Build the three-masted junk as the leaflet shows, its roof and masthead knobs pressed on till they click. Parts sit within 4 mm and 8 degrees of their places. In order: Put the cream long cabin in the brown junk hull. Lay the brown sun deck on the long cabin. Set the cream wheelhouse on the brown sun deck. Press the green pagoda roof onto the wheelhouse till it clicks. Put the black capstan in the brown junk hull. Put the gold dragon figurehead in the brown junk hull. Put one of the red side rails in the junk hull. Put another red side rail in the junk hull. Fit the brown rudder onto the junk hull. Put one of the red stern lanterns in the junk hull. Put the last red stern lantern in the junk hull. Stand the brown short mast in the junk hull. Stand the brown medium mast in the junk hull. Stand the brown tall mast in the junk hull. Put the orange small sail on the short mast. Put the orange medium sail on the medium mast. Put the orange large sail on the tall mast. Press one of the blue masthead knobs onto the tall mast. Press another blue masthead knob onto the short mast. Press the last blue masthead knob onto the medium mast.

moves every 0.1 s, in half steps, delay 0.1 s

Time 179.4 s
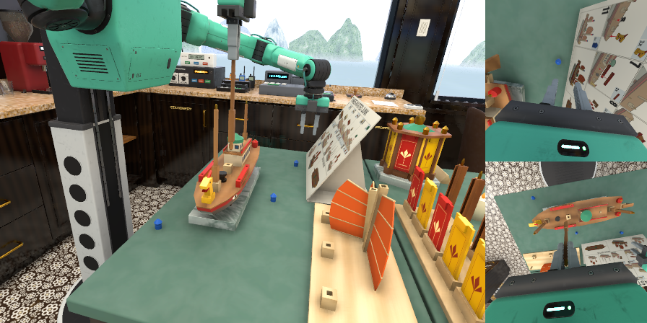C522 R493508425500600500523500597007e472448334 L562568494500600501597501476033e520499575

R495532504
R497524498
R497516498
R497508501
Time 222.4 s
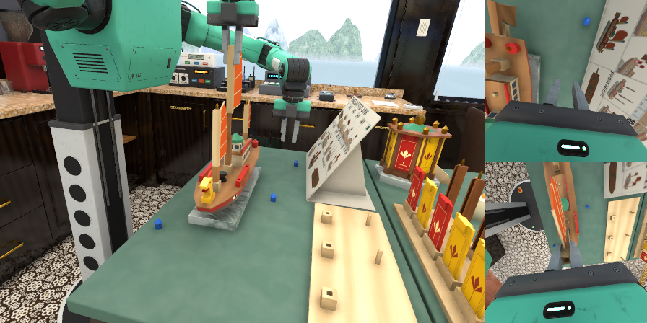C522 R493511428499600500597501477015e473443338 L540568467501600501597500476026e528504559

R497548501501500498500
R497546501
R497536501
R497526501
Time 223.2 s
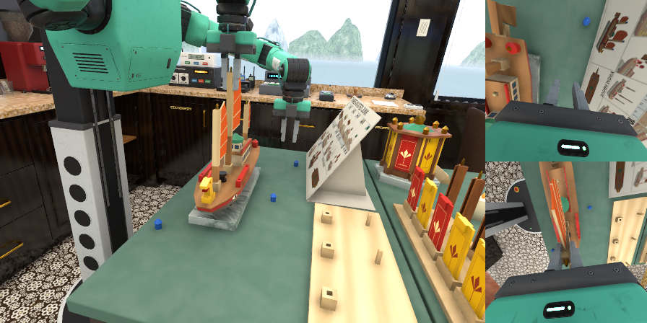C522 R492525428500600500597500477015e477451338 L540568468501600501597500476026e528504559

hold
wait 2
R498500499501500498511
hold
hold
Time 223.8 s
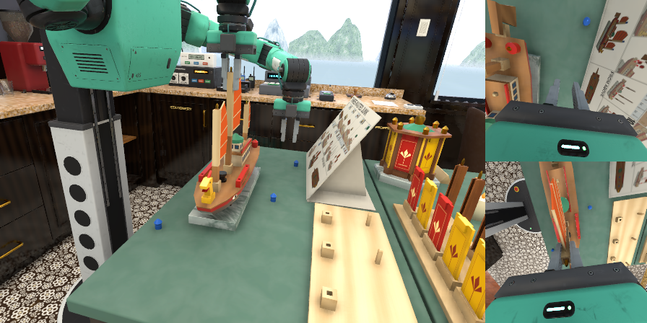C522 R493525428500600500597500477016e477451338 L540568468501600501597500477026e528504559

R497500501
hold
hold
hold
R497486501 L502500508
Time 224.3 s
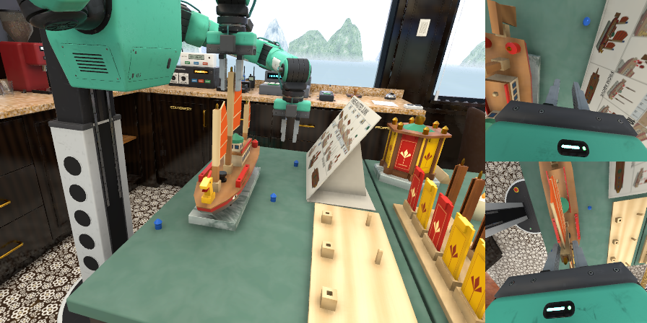C522 R493525428500600501597500477026e477452338 L540568468501600501597500476026e528504559

R497470501e493482500 L508504521500500500519
R497448501e487470499 L518510539
R497432501e483466497 L528516557500498500500
R497430501e483468497 L535526576
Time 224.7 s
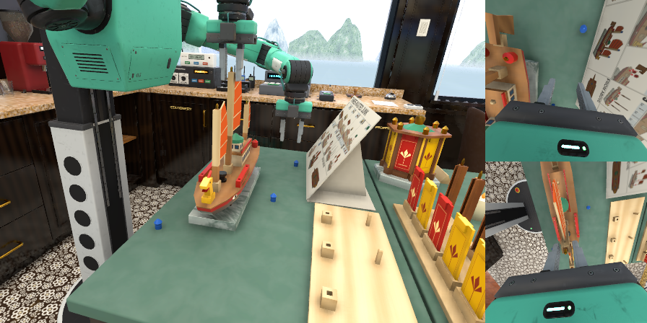C522 R493517428500600501597500477026e475448338 L543570473501600501597500477045e526503562

R500440496e483476497 L542536588
R512464484e486496489 L542548588500498500500
R528492470e487512480 L537554577
R546522453e486528473 L528556557
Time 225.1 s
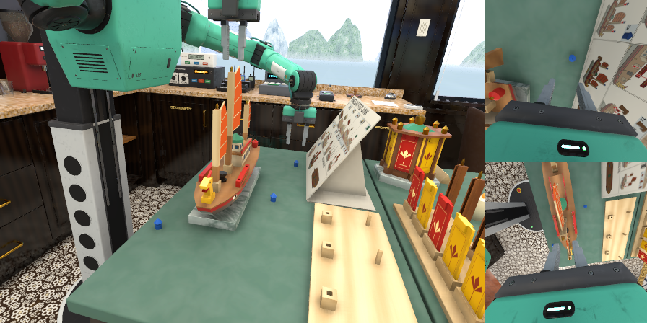C522 R495507426500600501597500477026e472443337 L552579492500600501598500478045e520503574

R556544441e487542468 L517554537
R562562435e490550468 L508544517
R563576433500500500500e492554471 L501532506
R560586438e497556479 L498522499
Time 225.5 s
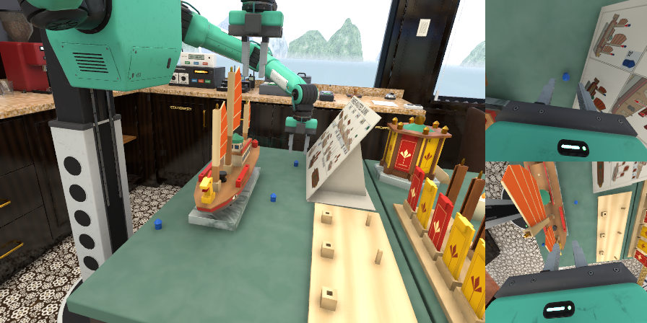C522 R507518414500600501597500477026e469450330 L556590499500600501598500478045e516506578

R554592444e499556483 L497516501
R545598455e503554488
R536598466 L497500501
R521588478 L498498499
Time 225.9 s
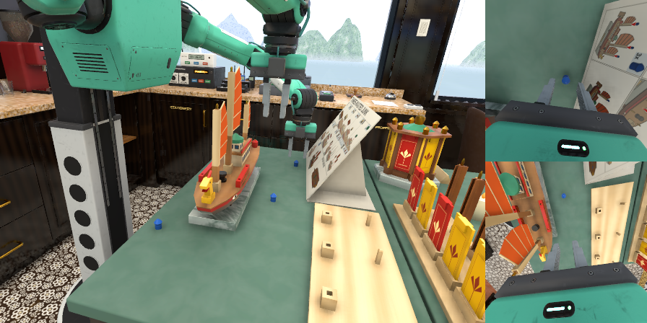C522 R519539403499600501597501477026e468462326 L556593499500600501598500478045e516508577

R510572487
R503552495
R499536502
R499524502
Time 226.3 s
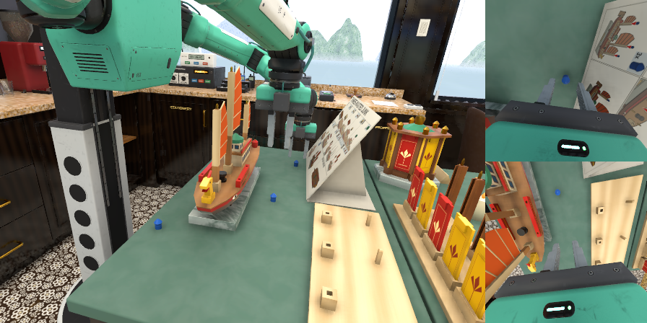C522 R521553400500600501597500477026e470471326 L556593499500600501598500478045e516508577

R497518501
hold
hold
hold
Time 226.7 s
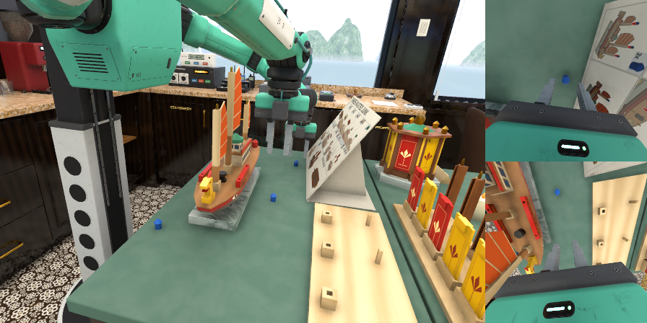C522 R521556400500600500597500477026e470473327 L556593499500600501598500478045e516508577

L497508501
L497520501
L497530501
L497532501
L496526500
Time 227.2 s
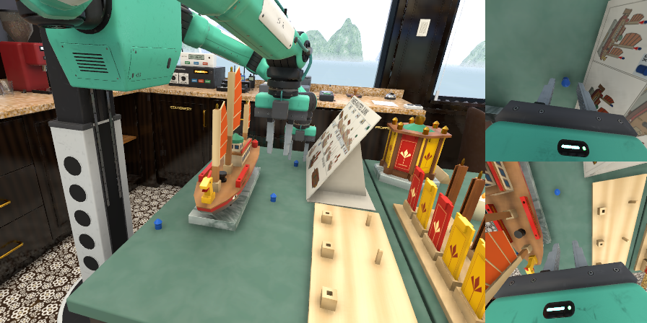C522 R521556400500600500597500477026e470473326 L556597499500600501598500478045e516510576

L498516499500498500500
L498506499
L497500501500500500500
L497498501
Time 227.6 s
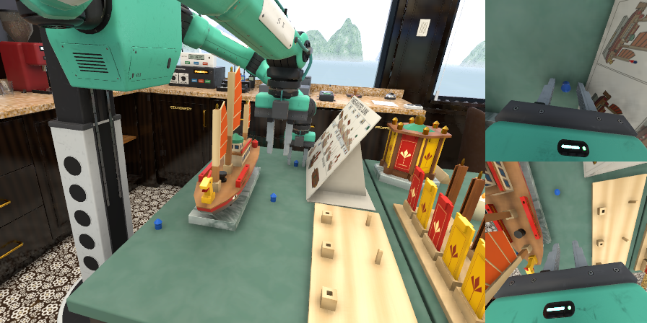C522 R521556400500600500597500477026e470473326 L556601499500600501598500479045e516512575

L497498501500500500460
L498498499500500500460
L498498499500500500460
L497498501500500500477
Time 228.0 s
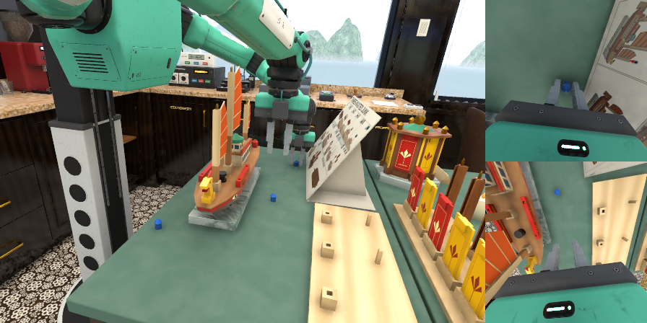C522 R521556400500600500597500477026e470473326 L555601499500600501598500478018e516512575

hold
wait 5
L498488499
L498474499
L497448498
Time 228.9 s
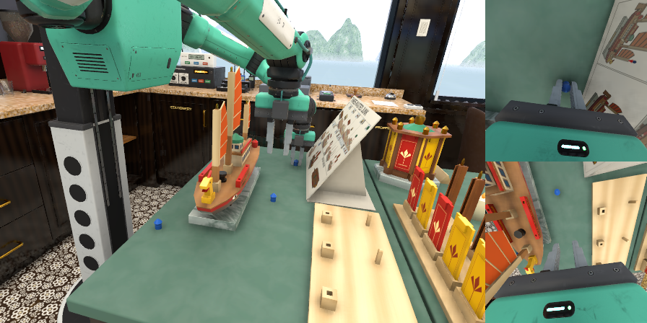C522 R521556400500600500597500477026e470473326 L555600499500600501598500479017e516511576

L494426494
L489406488
L481392481
L471386470e513456501
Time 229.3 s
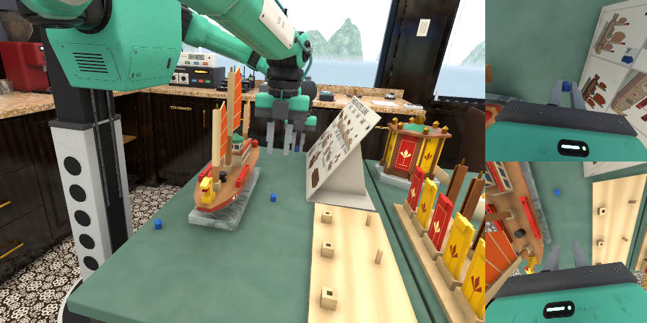C522 R521556400500600500597500477026e470473326 L554583497500600501598500479017e516506578

L464388463499500502500e517460492
L458392457e518466486
L454396453e522468480
L452400449500502500500e526470469
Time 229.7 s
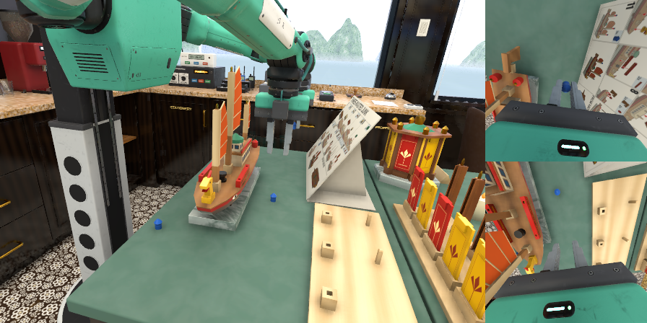C522 R521556400500600500597500477026e470473326 L546560489500600500598500479017e519497578

L448404444e530472460
L445408440499500502500e532470452
L442410438e534468446
L439412436e535468437
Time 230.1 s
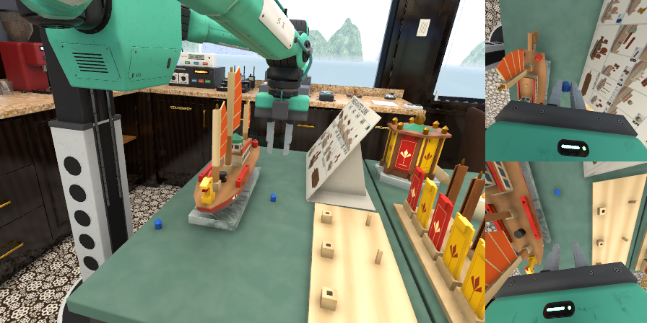C522 R521556400500600500597500477026e470473327 L536539477500600499598500478017e525490571

L438416433e535464432
L436420432497502501500
L435422431
L433424430
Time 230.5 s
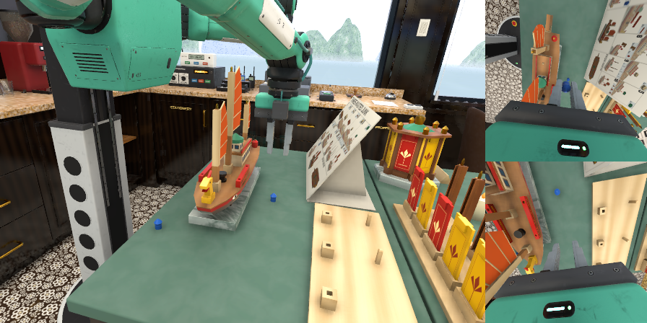C522 R521556400500600500597500477026e470473327 L523521463500600498597500478017e532482556

L431428429e522448405
L429434425e513424407
L427438424e506422407
L430448431
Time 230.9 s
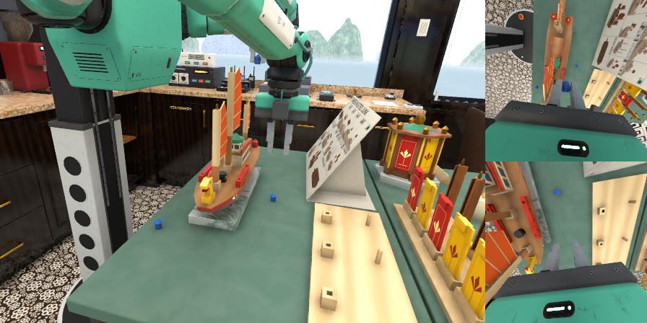C522 R521556400500600500597500477026e470473327 L508507447500600498597499477017e536470537

R499498502 L438460437497500501500
L450480448
L461498461
L478514479
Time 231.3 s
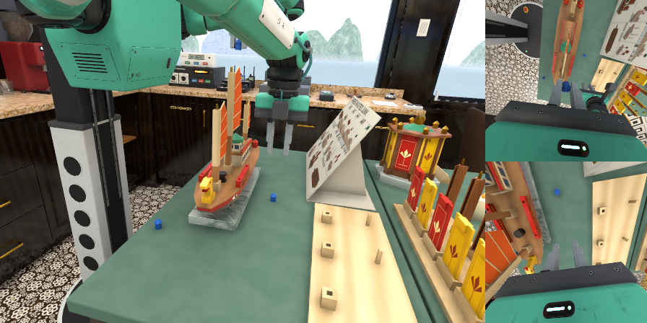C522 R521556400500600501597500477026e470473327 L496500433500600498597500478017e536460518

L490522494
L496522502
L498516503
hold
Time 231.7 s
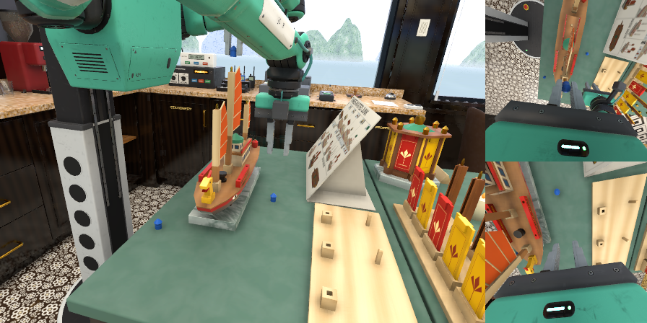C522 R521556400500600501597500477026e470473327 L494504431500600497597500478017e536462514

hold
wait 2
L498500503
hold
hold
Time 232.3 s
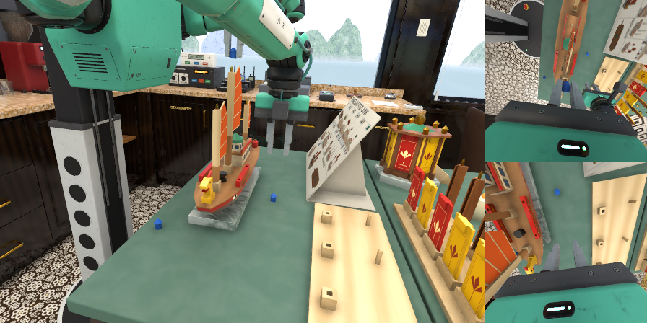C522 R521556400500600501597500477026e470473327 L494505431500600497597500478017e536463514

L498498503
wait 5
L497504501
L496508495
L495512492
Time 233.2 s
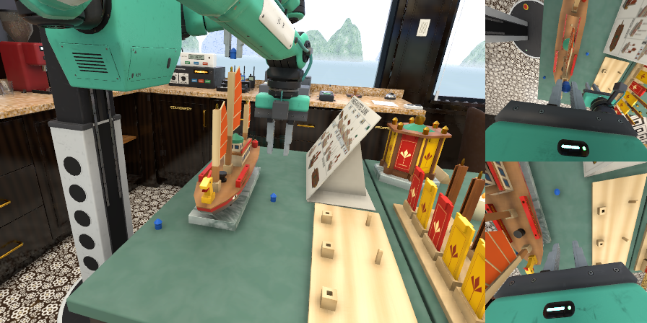C522 R521556400500600501597500477026e470473327 L494506431500600497597500478017e536463514

L495514492
L497516498
L497514501
L498512503
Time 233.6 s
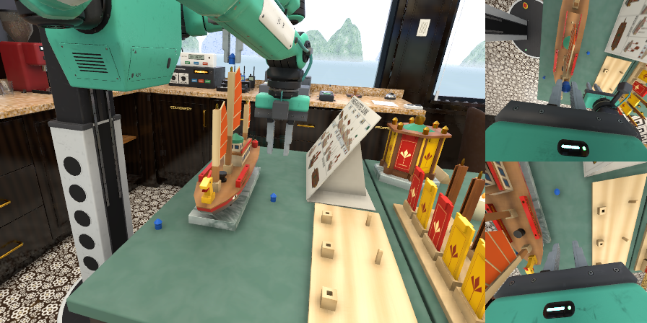C522 R521556400500600501597500477026e470473327 L493509430500600497597500478017e536465512

L498510503
hold
L499500502
hold
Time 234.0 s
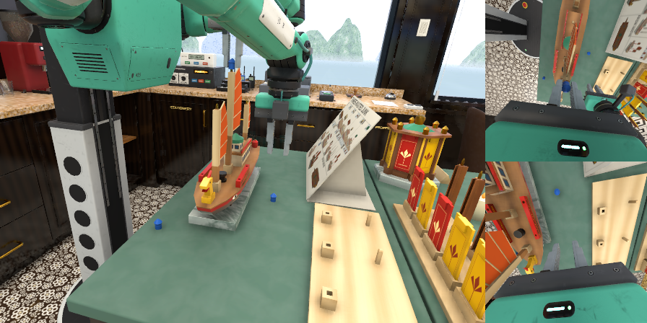C522 R521556400500600501597500477026e470473327 L493511430500600497597500478017e536466513

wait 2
L498504503
L497508501
L497510501
L498512503
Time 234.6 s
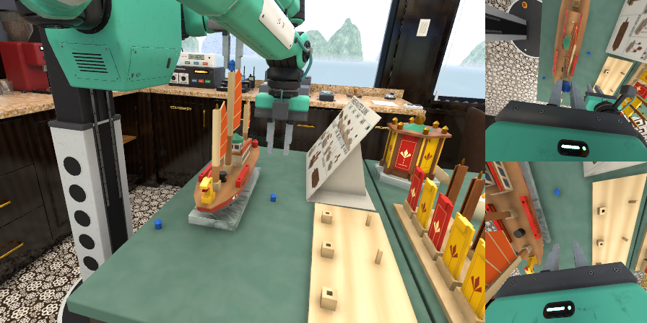C522 R521556400500600501597500477026e470473327 L494512430500600497597500478017e536467512

L498516503502502501500
L498518503
L499518502
hold
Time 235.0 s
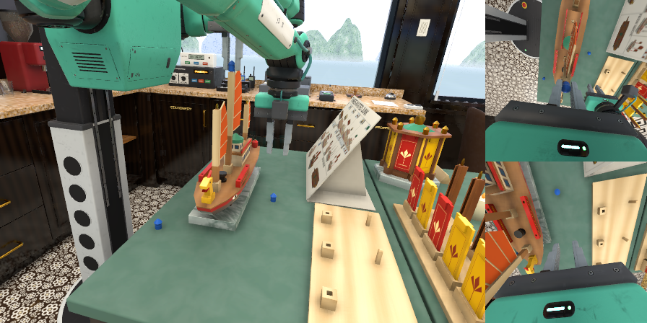C522 R521556400500600501597500477026e470473327 L493513430500600497597500477017e536467512

hold
L498510503
L498500503
L498490503
L498484503
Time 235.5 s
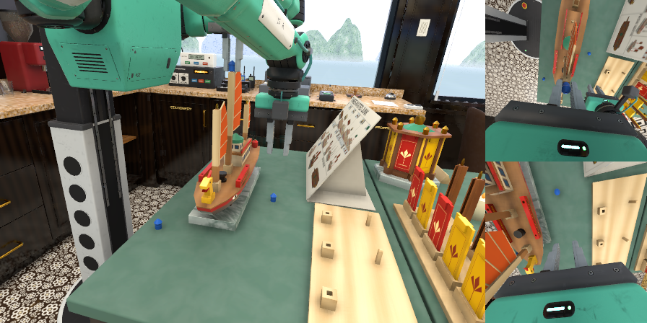C522 R521556400500600501597500477026e470473327 L494513430500600498597500477017e536467512

L498480503
L498486503
hold
hold
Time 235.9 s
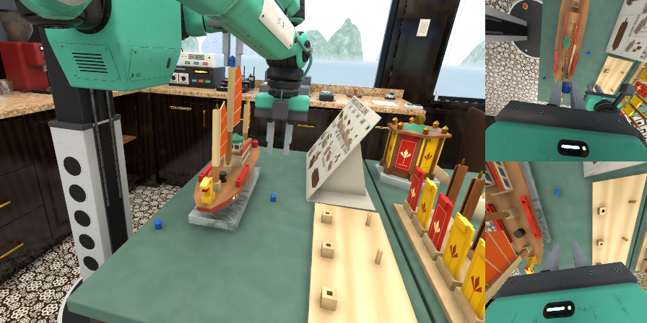C522 R521556400500600501597500477026e470473327 L493510430499600498597500477017e536466512

hold
L495502497
L494506491
L494514494
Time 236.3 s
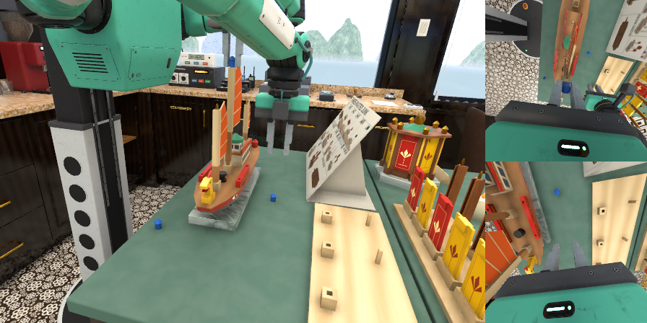C522 R521556400500600501597500477026e470473327 L493511429499600498597500477017e536466512

L497518498
L496512502
L498504503500500500513
L498504503
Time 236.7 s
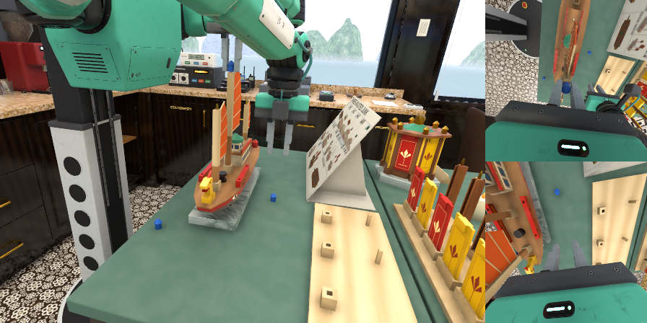C522 R521556400500600501597500477026e470473327 L493513428500600498597500477017e536467510

hold
hold
hold
hold
L498486503
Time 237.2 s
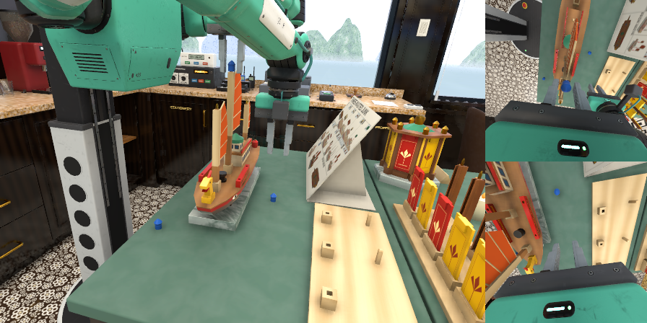C522 R521556400500600501597500477026e470473327 L493514428500600498597500477030e536468510

R498500503500502500500 L499472502
R500504512500506500500 L499454502
R501512524500512500519e522504521 L501442506
R505524545500526500500 L515448521
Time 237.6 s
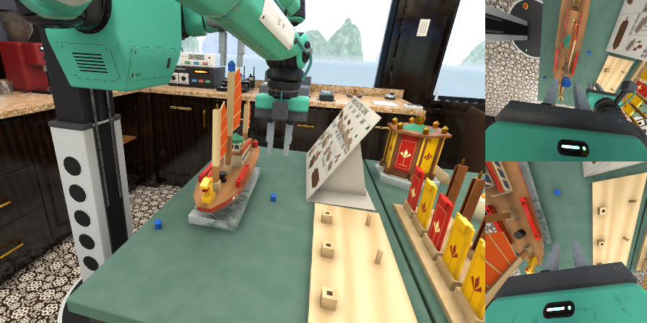C522 R521557401500600501597500475026e471474327 L493509428500600498597500477030e536465510

R507538564500542500500 L531462541
R511554577500558500500 L554478564
R511566580500572500500 L571490582
R509576576500576500500e548556563 L580500590e497516614
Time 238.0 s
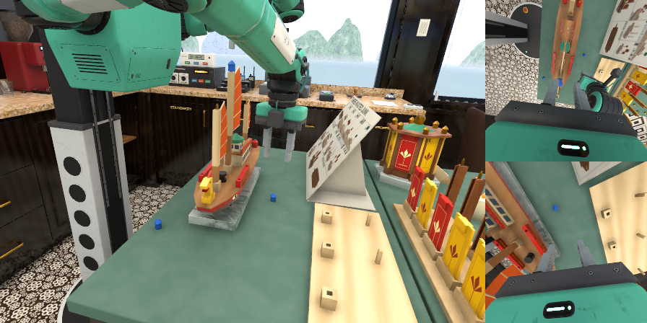C522 R523565413500600501585501448045e480479336 L500500435500600498597500477030e536462520

R508580566500574500500e541558563 L582504591
R505578548500564500500 L581508593501500498500
R500572531501550498500 L582512591
R499556516501534498500 L583514590503498499500
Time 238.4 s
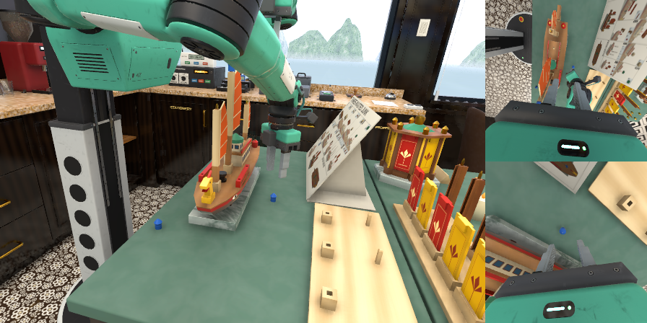C522 R525582427499600500547501412045e489491349 L518501455499600498597500477030e534466545

R499540506501520498500 L583516590
R500526500 L582518591503500499500
R498518499 L580518590
R498508499500500500500 L581518589
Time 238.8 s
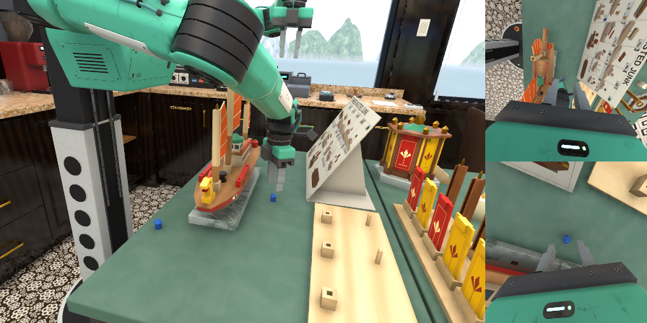C522 R525592429500600500531501405045e489498352 L537505475499600499597501477030e528472565

L581520589501500498500e468510555
L579520585502500497500
L572518578
L559514565
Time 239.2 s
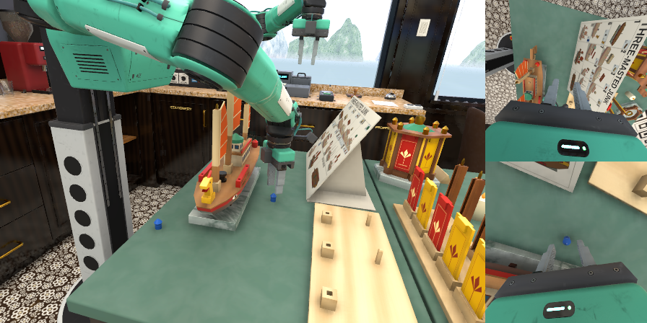C522 R525593429500600500531500405045e489500352 L555510494499600500597501477030e521475578

L545512549
L529508532
L517504518
L507500507
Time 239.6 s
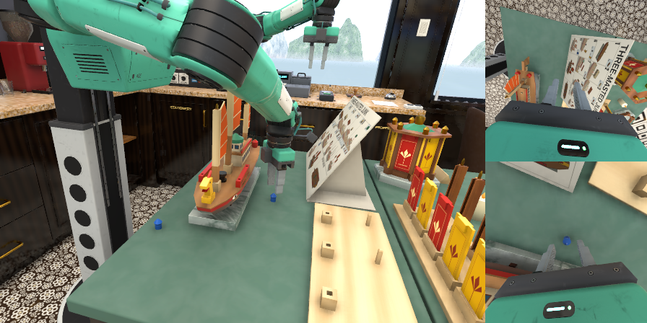C522 R525593429500600500531500405045e489499352 L565513506500600500597500477030e517477583

hold
hold
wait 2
L495496497
L495496492
